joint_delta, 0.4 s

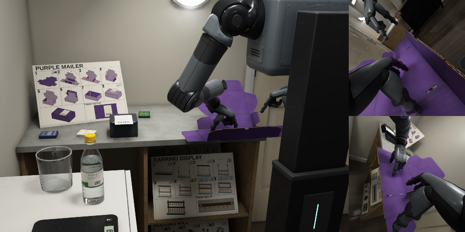R joints -19 53 -34 132 22 -41 5, 373 -164 959, 9 2 -100, 72 69 8, 71, tips 17 -13 122, 29 105 124, 6 44 75, -13 40 67. L joints 9 28 -42 99 53 -54 -61, 445 45 867, 19 -4 -98, 2 100 -4, 67, tips 17 12 121, 28 -100 125, 6 -44 75, -13 -40 67. Torso joints 847. Base. Camera -966 691 1457, 91 -26 -33, -27 -96 2

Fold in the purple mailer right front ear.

R289564560526461677462499t500500500i500499500m500500500r500500500 L498497499485502507496485t507497501i499510502m500500500r500500500 B500500500
